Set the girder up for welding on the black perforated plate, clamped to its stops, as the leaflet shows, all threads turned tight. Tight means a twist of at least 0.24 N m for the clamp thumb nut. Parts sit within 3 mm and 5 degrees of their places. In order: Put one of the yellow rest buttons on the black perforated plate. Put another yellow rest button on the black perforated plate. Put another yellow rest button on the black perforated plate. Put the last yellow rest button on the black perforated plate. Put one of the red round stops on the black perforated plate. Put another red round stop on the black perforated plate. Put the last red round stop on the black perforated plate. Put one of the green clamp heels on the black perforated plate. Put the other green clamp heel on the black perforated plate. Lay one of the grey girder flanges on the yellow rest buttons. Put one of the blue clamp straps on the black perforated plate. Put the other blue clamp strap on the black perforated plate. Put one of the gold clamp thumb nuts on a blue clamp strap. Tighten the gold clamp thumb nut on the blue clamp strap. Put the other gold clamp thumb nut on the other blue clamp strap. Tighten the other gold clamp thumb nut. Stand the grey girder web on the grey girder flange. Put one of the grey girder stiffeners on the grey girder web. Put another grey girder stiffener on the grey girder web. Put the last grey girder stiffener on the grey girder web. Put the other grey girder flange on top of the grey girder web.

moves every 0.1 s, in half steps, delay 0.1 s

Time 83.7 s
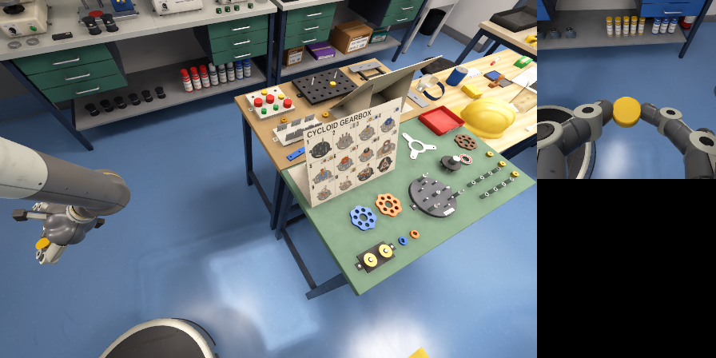C557 R362652295422558477471500596025t500475675i530600674m500523677r470595676e417523268

B500500479
B500500482
R498500500 B500500485
B500500489
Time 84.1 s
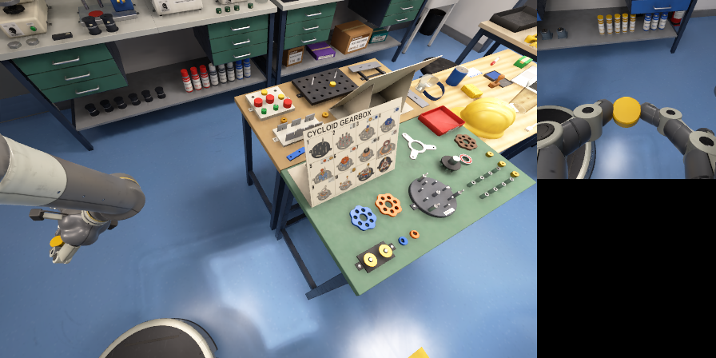C557 R369652296420558481477500597025t500475675i530600674m500523677r470595676e421523266

B500500494
B500500497
B502500499
B505500500
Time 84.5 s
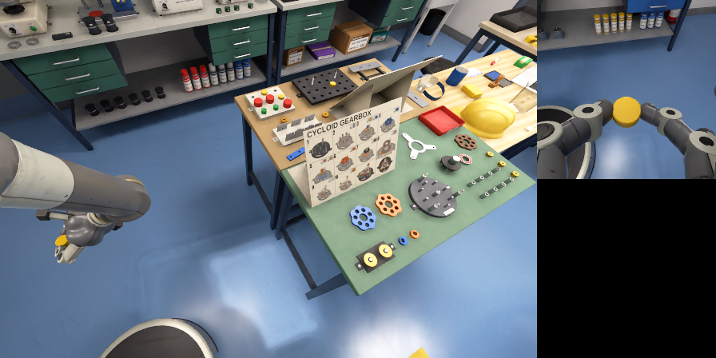C557 R372652297420558483479500598025t500475675i530600674m500523677r470595676e423523265

B509500501
B514500501
B518500500
B522500500
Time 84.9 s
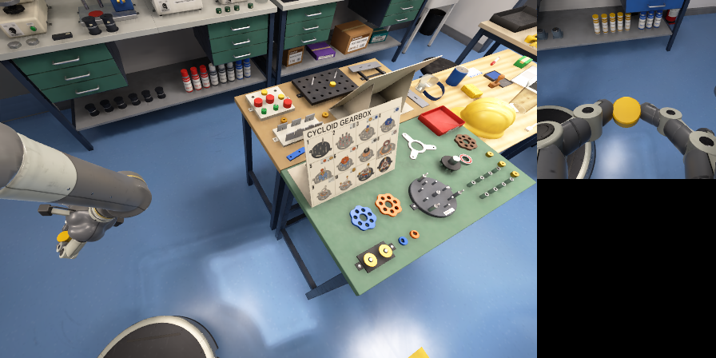C557 R371652302420558483479500598025t500475675i530600674m500523677r470595676e422523271

B527500500
B531500500
B534500500
B538500500
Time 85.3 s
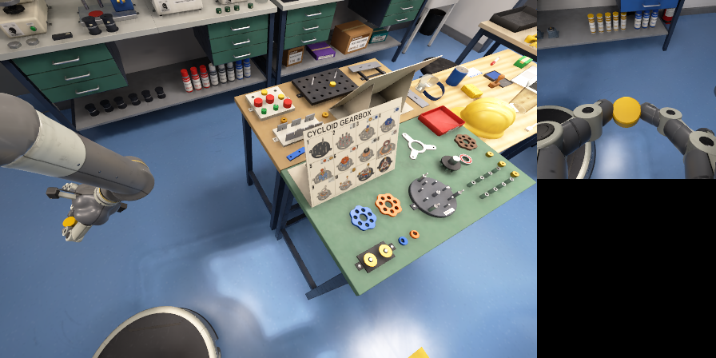C557 R369652314420558483479500598025t500475675i530600674m500523677r470595676e421523284

B542500500
B546500500
B549500500
B552500500
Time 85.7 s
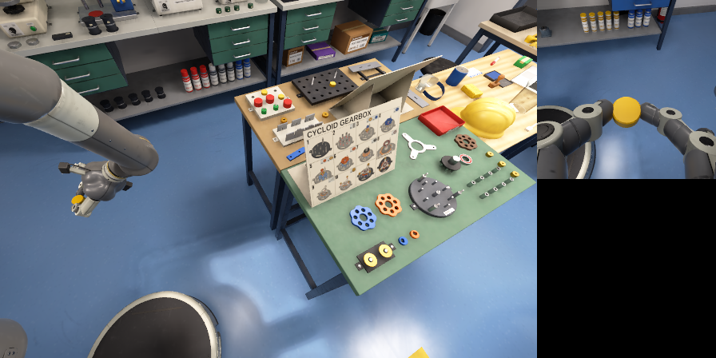C557 R367652333420558483479500598025t500475675i530600674m500523677r470595676e418523304

B555500500
B558500500
B560500500
B563500500
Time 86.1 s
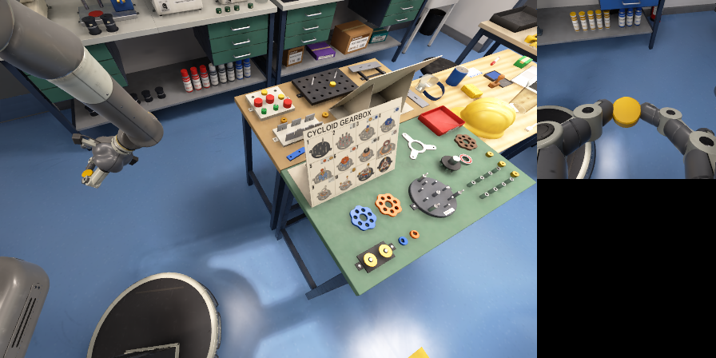C557 R364652357420558483479500598025t500475675i530600674m500523677r470595676e415523329

B565500500
B568500500
B569500500
B570500500
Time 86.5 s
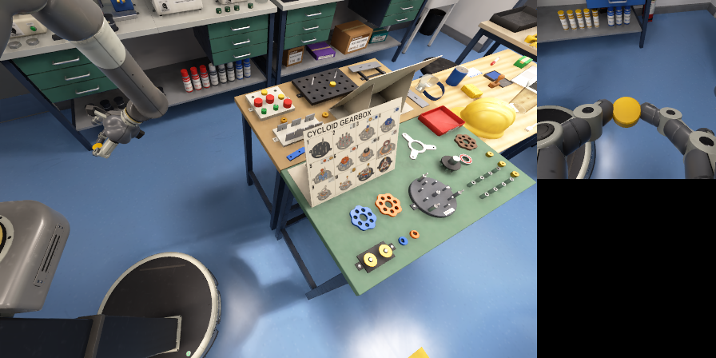C557 R360652386420558483479500598025t500475675i530600674m500523677r470595676e412523358

B572500500
B573500500
B574500499
B575500499
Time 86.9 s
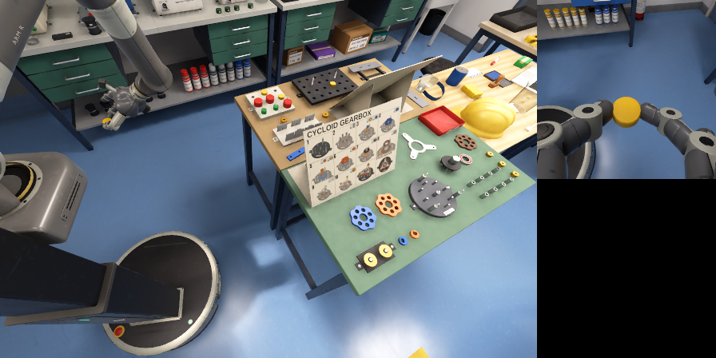C557 R356652418420558483479500598025t500475675i530600674m500523677r470595676e408523390

B575500500
B575500500
B575500500
B574500500
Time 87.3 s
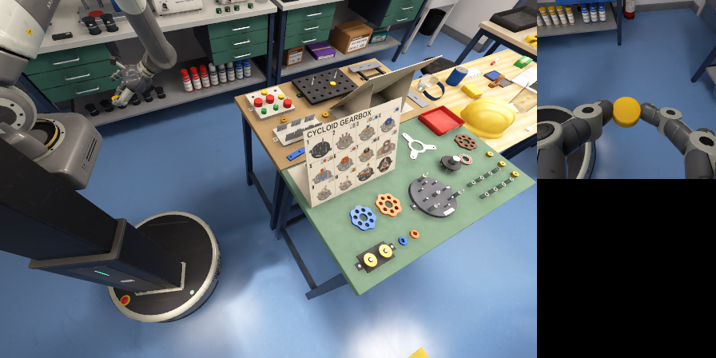C557 R353652451420558483479500598025t500475675i530600674m500523677r470595676e404523423

B573500500
B572500500
B571500500
B570500500
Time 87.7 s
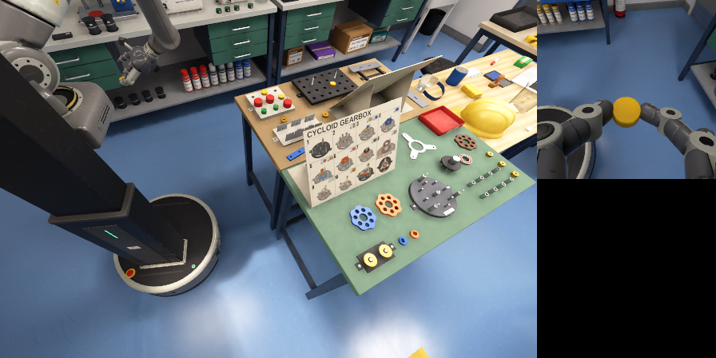C557 R349652483420558483479500598025t500475675i530600674m500523677r470595676e400523455

B569500500
B567500500
B564500500
B562500500
